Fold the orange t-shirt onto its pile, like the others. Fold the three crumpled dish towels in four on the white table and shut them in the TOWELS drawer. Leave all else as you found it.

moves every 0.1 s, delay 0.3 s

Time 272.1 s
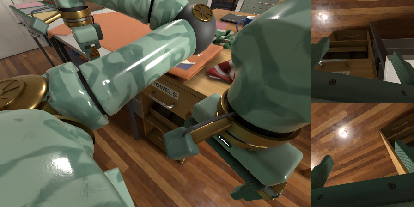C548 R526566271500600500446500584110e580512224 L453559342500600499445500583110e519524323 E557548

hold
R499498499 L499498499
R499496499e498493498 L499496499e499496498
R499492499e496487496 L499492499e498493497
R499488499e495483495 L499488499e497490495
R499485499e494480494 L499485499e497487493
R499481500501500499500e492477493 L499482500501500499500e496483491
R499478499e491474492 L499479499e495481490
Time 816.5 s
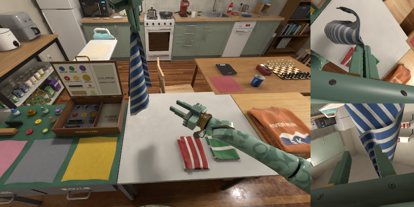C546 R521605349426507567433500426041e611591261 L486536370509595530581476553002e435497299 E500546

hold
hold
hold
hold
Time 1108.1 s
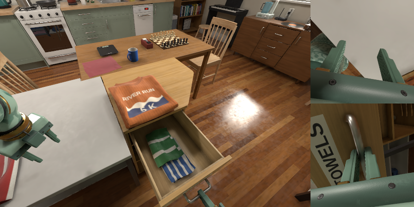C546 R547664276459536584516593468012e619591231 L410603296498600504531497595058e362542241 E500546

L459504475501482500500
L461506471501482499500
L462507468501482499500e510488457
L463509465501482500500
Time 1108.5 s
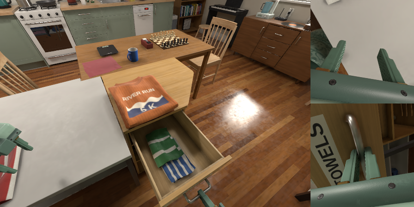C546 R547664276459536584516593468012e619591231 L393604289498600504504497600058e361535223 E500546

L463511462501482500500
L465511462501483500500
L472509468501486500500e514495472
L481506477500490500500e510499481
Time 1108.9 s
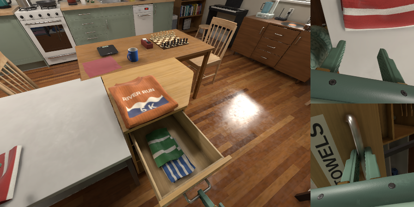C546 R547664276459536584516593468012e619591232 L376608276498600505478495597058e365529205 E500546

L490503489
hold
hold
hold
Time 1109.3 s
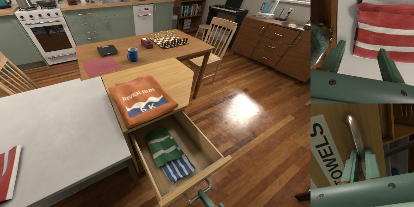C546 R547663276459536584517593468012e619591231 L364611263497600506458494591058e371526193 E500546

hold
L500504500
L500508501
L500512502
L500515503500500500497
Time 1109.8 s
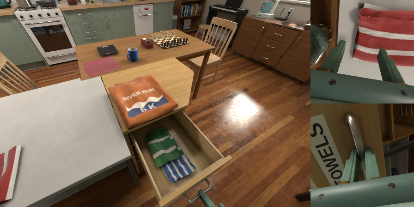C546 R547663276459536584517593468012e619591231 L363611262497600505458494590058e371526193 E500546

L500517503
L500517502
L499517502
L499516502
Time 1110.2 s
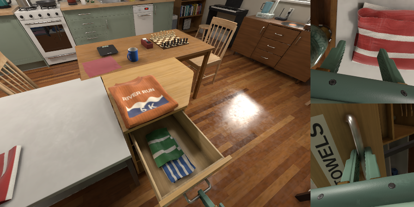C546 R547663276459536584517593468012e619591231 L363616263497600505458494590058e369527195 E500546

L499517501e496508506
L500516501
L500513501
L500509501
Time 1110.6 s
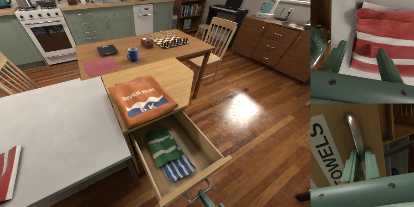C546 R547663276459536584517593468012e619591231 L363623263497600505458494590055e367530199 E500546

hold
L500501500
hold
hold
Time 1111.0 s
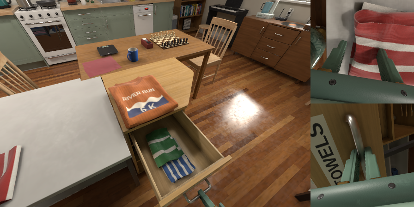C546 R547663276459536584517593468012e619591231 L363629264497600505458494590055e366532202 E500546

hold
L500501500
hold
L500501500
L500501500
L499502500
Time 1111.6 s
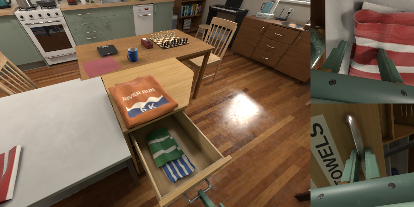C546 R547663276459536584517593468012e619591231 L363630264497600505458494590055e366532202 E500546

hold
L500501500
hold
L500501500
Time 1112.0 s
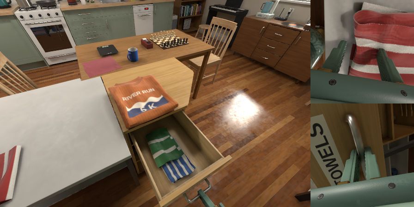C546 R547663276459536584517593468012e619591231 L363631264497600505458494590055e366533202 E500546

L500501500500500500495
L499502501
L499502502501500500490
L498502504
L498502504501500501492
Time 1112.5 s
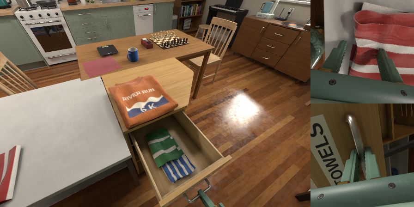C546 R547663276459536584517593468012e619591232 L363631264497600505458494590050e365533203 E500546

L498502505502500501500
L498502504502500501496
L498502504502500501500
L498502504502500501494
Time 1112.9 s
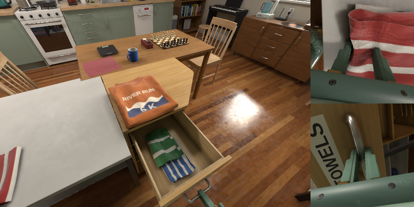C546 R547663276459536584517593468012e619591232 L362631265497600506458493590038e365533203 E500546

L498502505503500501500
L498502504503500501495
L498502503
L498502503502499501494
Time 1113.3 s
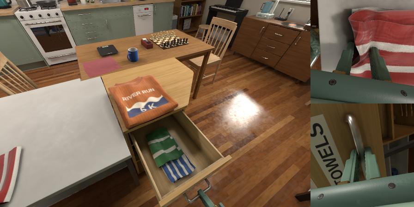C546 R547663276459536584517593468012e619591232 L362631266496600508458491590028e365533203 E500546

L497502504503500502500
L498502503502500502491
L499502501501500501491
L500502500500500500495
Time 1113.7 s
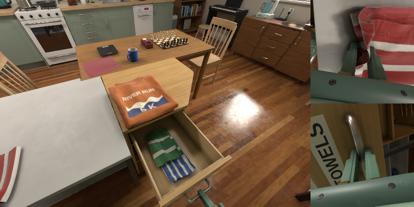C546 R547663276459536584517593468012e619591232 L361631267495599511457488590019e365533203 E500546

L500502500500500500495
hold
hold
L500503499
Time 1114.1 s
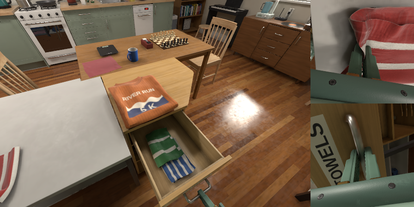C546 R547663276459536584517593468012e619591232 L361631268494599513458486590004e365533202 E500546

L500503499500500499490
hold
L499502499
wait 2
L500503499
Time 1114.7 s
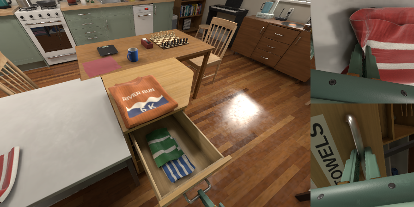C546 R547663276459536584517593468012e619591232 L361631268494599513458486589003e366533202 E500546

hold
hold
L500502499
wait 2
L500497500
L500494500499500500500
L499490500498500500500
L499486500498500499500
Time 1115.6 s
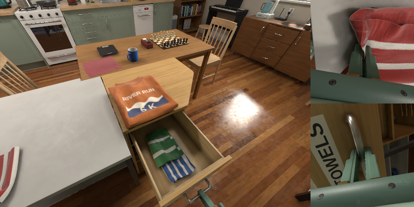C546 R547663276459536584517593468012e619591232 L361631268494599513458486590003e366533202 E500546

L499484501497500499500
L499484502497500499500
L499485503497500498500
L498485504497500498500
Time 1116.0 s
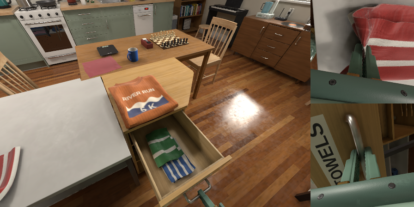C546 R547663276459536584517593468012e619591231 L361627268495599511458488590003e366531201 E500546

L498488504e500501500
L499492503
hold
L500498500499500500500
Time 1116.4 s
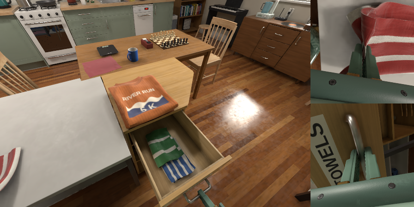C546 R547663276459536584517593468012e619591231 L360620269497600507458492590003e366530202 E500546

hold
hold
hold
L498492503499500499500
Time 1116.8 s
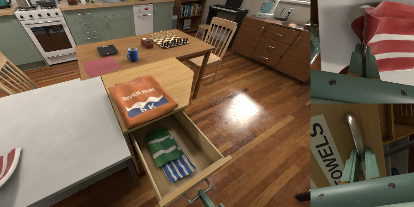C546 R547663276459536584517593468012e619591231 L360618270497600506458493590003e366530202 E500546

L497482506
L496472510497499498500
L495465512497499498500
L495462514496500498500e497497508
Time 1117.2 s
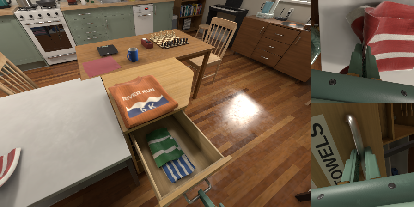C546 R547663276459536584517593468012e619591231 L360617270497600505458494590003e366530202 E500546

L496462514496501498500e496500511
L496461515496501498500e495500514
L498460516497501498500
L500461516497502498500
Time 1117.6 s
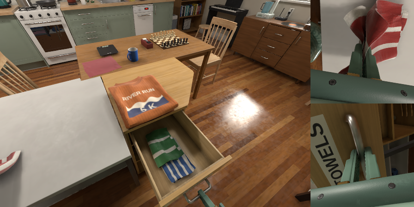C546 R547663276459536584517593468012e619591231 L358603275500600501457499590003e365528205 E500546

L502464515497503498500
L505470515498506499500
L510476515499511500500
L518479517501515501500
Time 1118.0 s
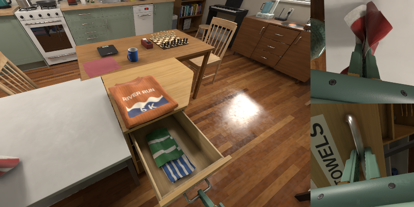C546 R547664276459536584517593468012e619591232 L357587282502600496459504591003e364528211 E500546

L524481519502517501500
L529483520502518500500
L532486521502518500500
L534490521503518500500
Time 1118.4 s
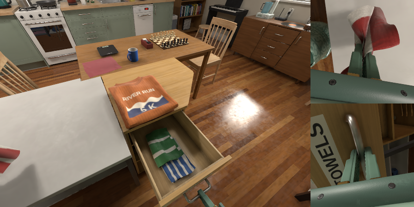C546 R547664276459536584517593468012e619591232 L362576288502600495473505596003e362528218 E500546

L534493519503518500500
L533496517502518500500
L531499515501518501500
L531500513500518501500
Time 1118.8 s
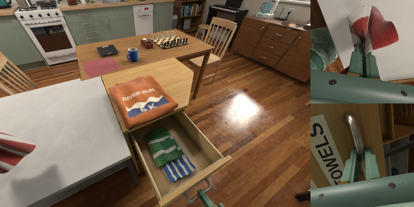C546 R547664276459536584517593468012e619591231 L375570297500600498498502600003e361532228 E500546

L532500511500518500500
L533500510501518500500
L533500509501518501500e505506525
L534500508500518501500e506499525
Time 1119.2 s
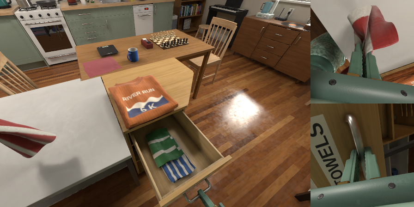C546 R547664276459536584517593468012e619591231 L388569303499600500524500597003e361539240 E500546

L535499507500518500500e506497523
L535499506500518500500e507497523
L534500506501518500500e510496525
L534500507501517500500e510494524
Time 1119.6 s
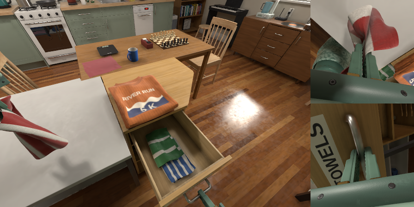C546 R547663276459536584517593468012e619591231 L402569306498600501549500587003e364541251 E500546

L535499506501518500500e512492525
L535499505500518501500e512492525
L536500505500518501500e515492527
L536501504501518501500e516493526
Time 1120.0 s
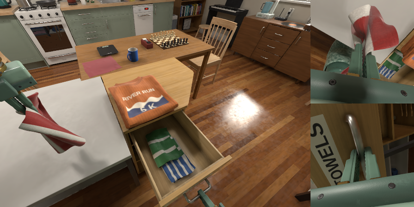C546 R547663276459536584517593468012e619591231 L417569309498600502570499572003e368540262 E500546

L536500503501518501500e516491524
L537500501501518501500
L538501501501518501500
L537502500500518501500
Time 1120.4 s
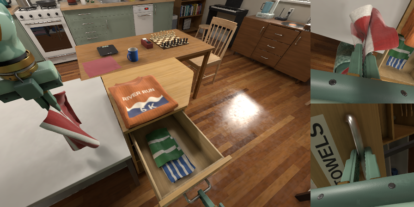C546 R547663276459536584517593468012e619591231 L432569310497600503586501551003e374536273 E500546

L537502499500518501500
L538502499501518501500
L538502498501517501500e529496523
L538503498501518502500e531495522
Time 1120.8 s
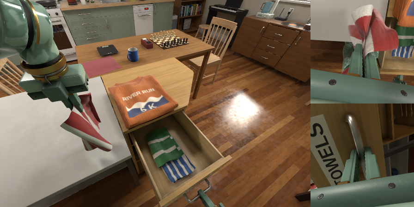C546 R547663276459536584517593468012e619591231 L448570311496600505596502527003e384534284 E500546

L538503499501518502500
L539504499501517502500
L539505499500517502500
L539506498501517502500
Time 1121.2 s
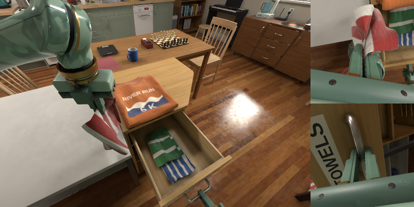C546 R547663276459536584517593468012e619591231 L464571310495600507600504501003e396533294 E500546

L540507498501517502500
L541509498501517503500
L541511498501517503500
L539512497502517502500
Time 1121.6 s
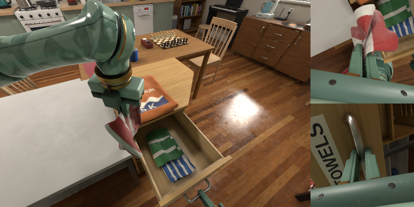C546 R547663276459536584517593468012e619591231 L480573309494599509597508476003e412534302 E500546

L538513496502516502500
L536514496501516503500
L535515495501517503500
L533517494502517504500
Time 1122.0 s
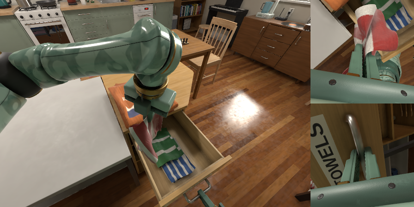C546 R547663276459536584517593468012e619591231 L497578308493599512588512453003e430537307 E500546

L531519492503516504500
L529522492503515505500e532510495
L527525492504515506500e531510493
L526528491504515506500
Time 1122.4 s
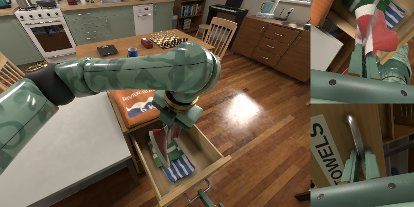C546 R547663276459536584517593468012e619591231 L513584305491598516573517434003e447543307 E500546

L524530490504515505500
L518525492503512504500
L512518494502508503500
L506509497501504501500e507504497
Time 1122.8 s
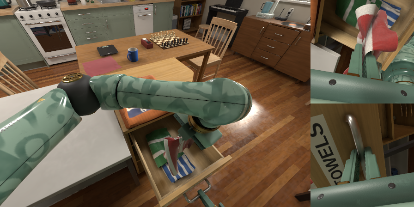C546 R547664276459536584517593468012e619591231 L524595301487596523555526421003e460549304 E500546

hold
hold
hold
hold
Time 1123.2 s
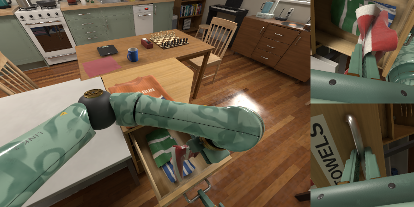C546 R547664276459536584517593468012e619591231 L530603298486595528544531416003e467555300 E500546

hold
hold
hold
hold
